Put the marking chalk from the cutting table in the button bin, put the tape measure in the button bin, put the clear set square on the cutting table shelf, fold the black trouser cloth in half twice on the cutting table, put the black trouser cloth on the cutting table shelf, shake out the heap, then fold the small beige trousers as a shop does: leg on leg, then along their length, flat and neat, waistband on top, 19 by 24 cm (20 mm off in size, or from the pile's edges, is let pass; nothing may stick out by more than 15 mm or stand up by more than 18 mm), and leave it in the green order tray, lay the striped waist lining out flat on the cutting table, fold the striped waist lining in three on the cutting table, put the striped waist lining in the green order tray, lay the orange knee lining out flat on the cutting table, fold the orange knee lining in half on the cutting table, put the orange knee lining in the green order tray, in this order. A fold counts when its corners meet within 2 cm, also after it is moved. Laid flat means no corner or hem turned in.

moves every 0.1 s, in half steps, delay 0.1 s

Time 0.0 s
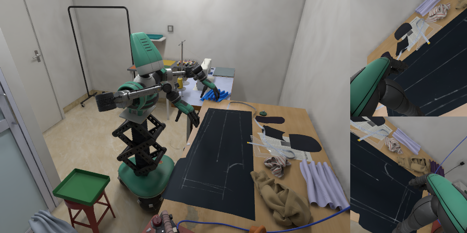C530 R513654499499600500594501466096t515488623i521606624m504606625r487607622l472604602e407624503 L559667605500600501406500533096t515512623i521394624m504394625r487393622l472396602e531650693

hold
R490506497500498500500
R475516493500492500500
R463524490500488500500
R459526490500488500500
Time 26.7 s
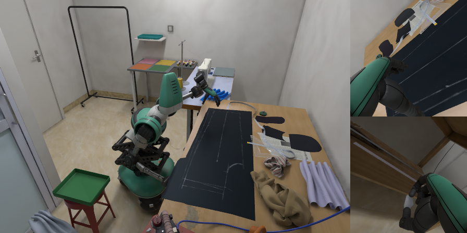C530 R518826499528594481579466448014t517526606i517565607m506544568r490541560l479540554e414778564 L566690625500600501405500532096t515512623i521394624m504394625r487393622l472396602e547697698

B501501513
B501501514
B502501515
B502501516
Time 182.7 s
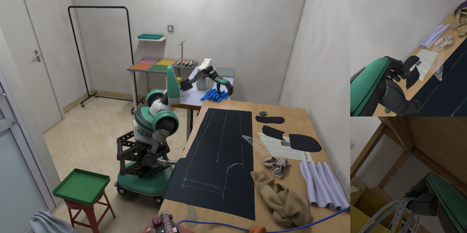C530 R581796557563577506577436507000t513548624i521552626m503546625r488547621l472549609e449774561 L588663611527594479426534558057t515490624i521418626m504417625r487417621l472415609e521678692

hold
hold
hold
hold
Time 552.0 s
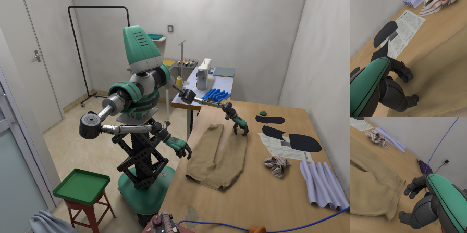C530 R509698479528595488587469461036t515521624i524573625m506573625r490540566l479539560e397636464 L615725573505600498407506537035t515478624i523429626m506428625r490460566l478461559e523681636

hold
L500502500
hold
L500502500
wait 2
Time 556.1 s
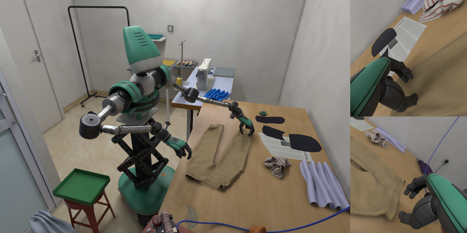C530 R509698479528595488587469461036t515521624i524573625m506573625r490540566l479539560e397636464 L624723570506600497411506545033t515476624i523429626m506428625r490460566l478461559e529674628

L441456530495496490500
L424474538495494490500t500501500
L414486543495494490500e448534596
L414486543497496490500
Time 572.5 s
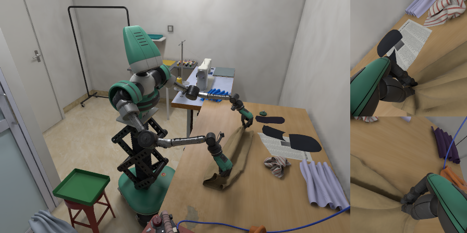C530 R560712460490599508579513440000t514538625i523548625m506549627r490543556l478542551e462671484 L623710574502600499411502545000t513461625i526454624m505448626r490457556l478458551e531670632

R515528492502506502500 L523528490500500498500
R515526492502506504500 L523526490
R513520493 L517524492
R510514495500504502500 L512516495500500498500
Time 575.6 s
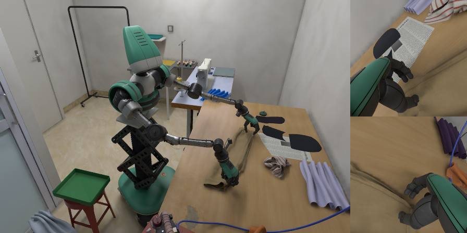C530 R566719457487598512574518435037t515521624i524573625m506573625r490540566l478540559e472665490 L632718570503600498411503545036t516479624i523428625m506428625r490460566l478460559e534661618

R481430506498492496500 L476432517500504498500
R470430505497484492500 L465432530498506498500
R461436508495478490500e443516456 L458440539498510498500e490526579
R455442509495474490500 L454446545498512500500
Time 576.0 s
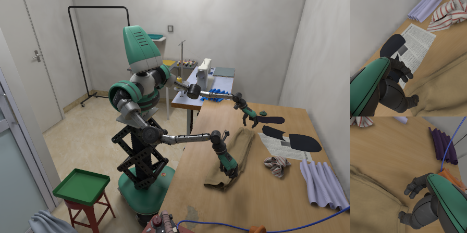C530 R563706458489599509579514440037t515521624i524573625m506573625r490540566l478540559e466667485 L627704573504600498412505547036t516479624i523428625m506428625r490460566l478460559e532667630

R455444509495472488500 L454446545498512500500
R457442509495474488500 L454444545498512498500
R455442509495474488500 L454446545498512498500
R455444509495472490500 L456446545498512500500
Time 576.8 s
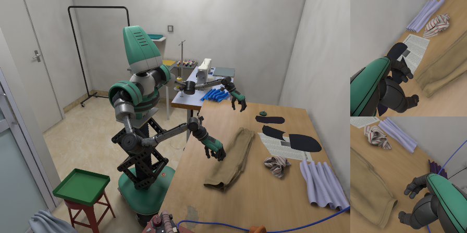C530 R546684461503600499596497471037t515521624i524573625m506573625r490540566l478540559e443669472 L610683591507600495421509560036t516479624i523428625m506428625r490460566l478460559e527670657

L496494504
hold
R500500500
R500502500t500502500i500498500m500498500
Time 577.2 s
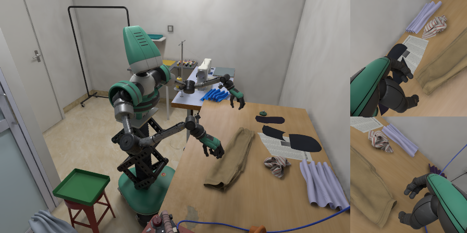C530 R544681461505600499597494476037t515521624i524573625m506573625r490540566l478540559e441669471 L607680593507600495422509562036t516479624i523428625m506428625r490460566l478460559e526670659

R504510498500502500500t500508500i500493500m500492500
R510520495500504502500t500511500i500489500m500488500
R517534490500508502500t500511500i500489500m500488500
R523544488500510502500t500503500i500497500m501500500
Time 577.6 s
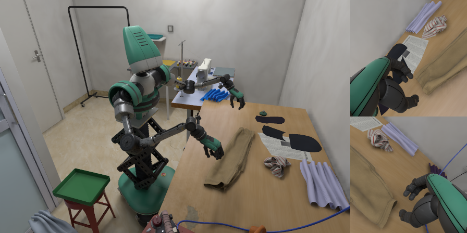C530 R545682461505600499597495475029t515525624i524569625m506568625r490540566l478540559e442669471 L607680593507600495422509562036t516479624i523428625m506428625r490460566l478460559e526670659

R525550487500510502500t500507498i499497499m500497498r500500499l500500499
R525548485500512502500t499500500i500498500m500498500r500501500l500499500
R523548486500512502500t500503500i500496500
R523548488500510502500t500501501m500497501r500500501
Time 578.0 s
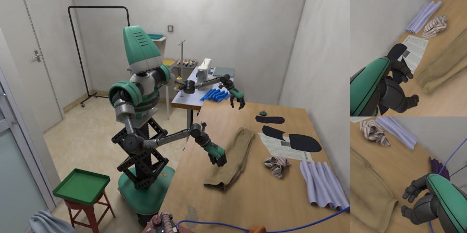C530 R550693458503600499594497467011t515534623i523561625m506560624r490540566l478539559e445671474 L608680593507600495422509562036t516479624i523428625m506428625r490460566l478460559e526670659

R523548486500510502500t500502500i500499500m500499500
R525548487500512502500t501513496i499494498m500493497r500500498l501501498
R525550485500512502500t500502499i500499500m500499499r500500499l501500500
R523550488500510500500t501509497i499496499m500495498r500500498l501500499
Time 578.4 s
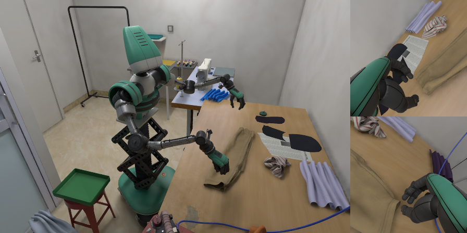C530 R555703455501600500592499460005t515537624i523558625m506557625r490540566l478539559e450673477 L607680593507600495422509562036t516479624i523428625m506428625r490460566l478460559e526670659

R517550490500506500500t499494502i501502501m500503502r500500501l500500501
R509552493500504500500t500500501i499500500m500500501
R506554495t501506498i499497499m500497499r500501498l500501498
R504554498t500497502i500501501m500502501r500500501l500500501
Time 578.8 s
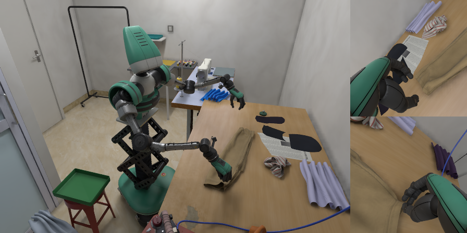C530 R559714453500600500589500455002t515539623i523556625m506556625r490540566l479539559e454675481 L608680593507600495422509562036t516479624i523428625m506428625r490460566l478460559e526670659

R504544500t500495502i501502501r500500501
R502532500l500500501
R500516500
Rt500499500
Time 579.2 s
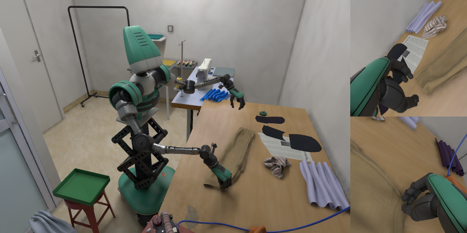C530 R559724452500600500589500455005t515537625i523557625m506557625r490540566l479539560e455677483 L608680593507600495422509562036t516479624i523428625m506428625r490460566l478460559e526670659

hold
Rl500500501
hold
R500502500
hold
R500502500
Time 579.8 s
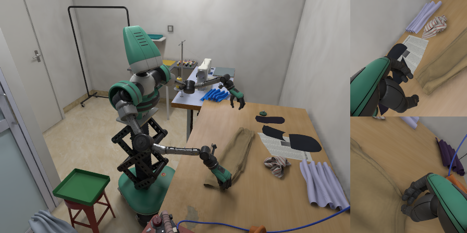C530 R559725452500600500589500455006t515536625i524557625m506557626r490540566l478539560e455677483 L608680593507600495422509562036t516479624i523428625m506428625r490460566l478460559e526670659

hold
Rm500500499
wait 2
R500502502m500500501
Rm500500501
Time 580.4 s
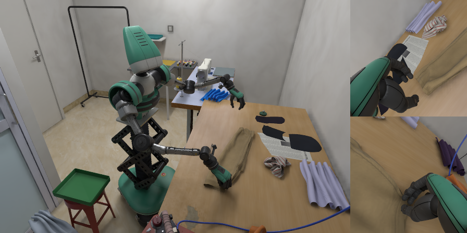C530 R559725452500600500589500455006t515536625i524557625m506557625r490540566l478539560e455677483 L607680593507600495422509562036t516479624i523428625m506428625r490460566l478460559e526670659

R500502500
hold
R500500500
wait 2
R500502500
hold
R500502500
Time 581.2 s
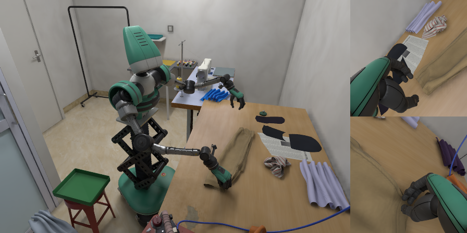C530 R560726452500600500589500455006t515536625i524557625m506557625r490540566l478539560e455677484 L607680593507600495422509562036t516479624i523428625m506428625r490460566l478460559e526670659

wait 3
R498502500
R498504500m501501500
hold
R500502500
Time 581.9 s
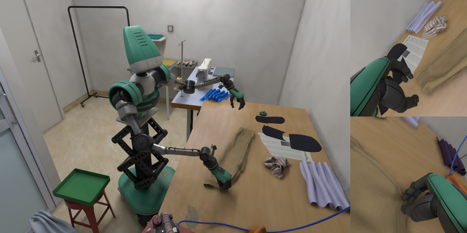C530 R559726452500600500589500455006t515536625i524557625m506557625r490540566l478539560e455677484 L607680593507600495422509562036t516479624i523428625m506428625r490460566l478460559e526670659

hold
hold
R500502500m499501500 L500500500
R500504500t499499500
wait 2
R498492500
R498476500
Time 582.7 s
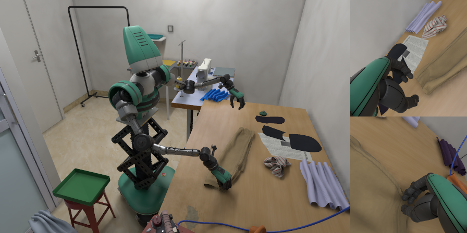C530 R559727452500600500589500455006t515536624i524557625m506558625r490540566l478539560e455677484 L607680593507600495422509562036t516479624i523428625m506428625r490460566l478460559e526670659

R498458500m500500501
R496444500e494484483
R482446504m500499500
R467456508
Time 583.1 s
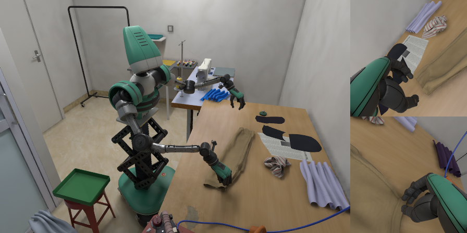C530 R559717452501600500589499455007t515536624i524557625m506558626r490540566l478540560e454676482 L608680593507600495422509562036t516479624i523428625m506428625r490460566l478460559e526670659

R455466511
R451468511t501500500
R449470513
R449472513
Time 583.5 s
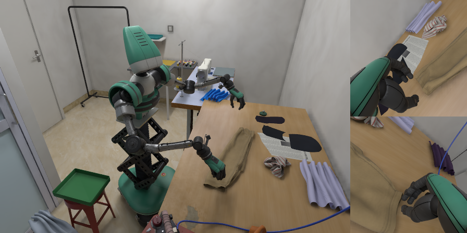C530 R549710455501600500589499455007t515536625i524557625m506557625r490540566l478540560e445676477 L607680593507600495422509562036t516479624i523428625m506428625r490460566l478460559e526670659

R459476510
R471484507
R484490504
hold
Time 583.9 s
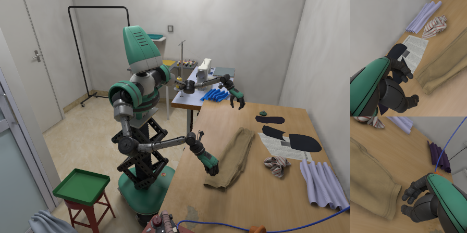C530 R541706457501600500589499455007t515536625i524557625m506557625r490540566l478540560e437676474 L607680593507600495422509562036t516479624i523428625m506428625r490460566l478460559e526670659

hold
hold
Rt504502500i501505501m500501500
Rt526511497i503525503m501515505r500499504l501499501
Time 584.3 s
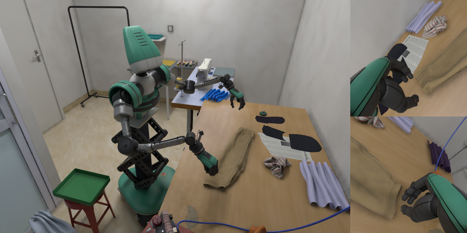C530 R541706457500600500589500455007t515536625i524557625m506558625r490540566l478540560e436676474 L608680593507600495422509562036t516479624i523428625m506428625r490460566l478460559e526670659

Rt544529484i504559492m501545505r498509534l500500514
Rt545544469i504568480m500574492r493551554l493522540
Rt522552458i501556473m498577474r493595533l482564537
Rt497544462i498529481r494595498l478580511
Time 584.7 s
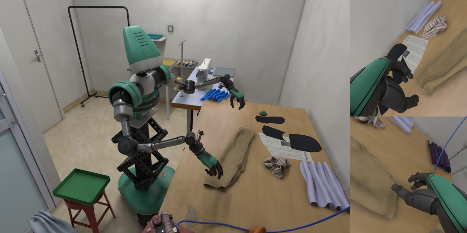C530 R541706457500600500589500455035t565569605i528620616m507616628r486564615l477546589e436676474 L607680593507600495422509562036t516479624i523428625m506428625r490460566l478460559e526670659

Rt489525478i498512490m498522482r498559476l486562487
Rt492510492i499507493m499507492r500520484l498523487
Rt495503499r500506494l502507493
Rm500502498l501504496 Lt504498501i501496501m500499500
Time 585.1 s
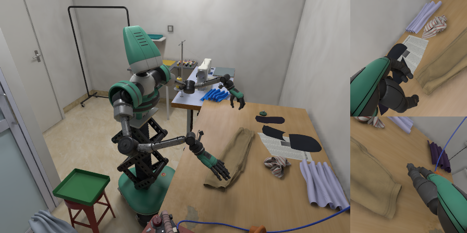C530 R541706457500600500589500455029t558602575i527641599m505652603r482644599l460619590e436676474 L607680593507600495422509562036t516479624i523428625m506428625r490460566l478460559e526670659

Rt498501499m500501499 Lt528484498i502476499m500488502r500501507l501500501
Rt499501499 Lt548464486i503454491m500465503r499493532l500500517
Lt548445468i502445480m499435488r495453553l493478541
Lt521437456i501454475m498435477r493408534l483437537
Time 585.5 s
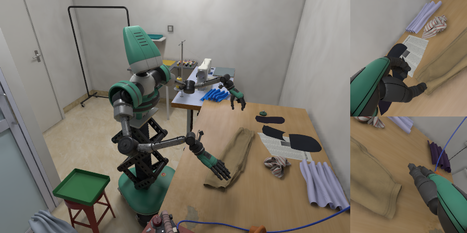C530 R541706457500600500589500455029t556604574i527643597m504653602r482645597l460623585e436676474 L608680593507600495422509562043t553458619i526395622m506404629r489459586l479462569e526670659

Lt495449461i500474481m498455474r494408504l482422512
Lt486471478i500489490l485442490
Lt490488491i500495494l495472483
Lt494496498m500498498r500491491l500491492
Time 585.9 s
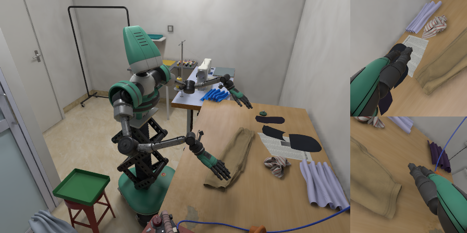C530 R541706457500600500589500455029t556604574i527643597m504653602r482645597l460623585e436676474 L608680593507600495422509562031t560399576i526359600m504348603r483363605l460384592e526670659

R498502504 L495504492t496498499r500494493l501495495
R499506510500498498500 L486512479498500498500t497499501r500495495
R498510518498494496500 L474524463498502496500
R495514525497492492500 L462532446498502496500t500499500
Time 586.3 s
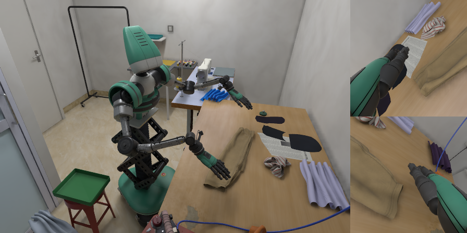C530 R541706458501600500590499456029t556604574i527643597m504653602r482645597l460623585e436676474 L606682590508600494422510562030t556396575i527357596m504346602r483355597l460378586e526671659

R493516531497492492500 L455538436496502496500
R495518531497492492500 L453540433495500494500t501500499
R495518531497490492500 L453540433495500494500
R495518531499490492500 L453542433496502496500
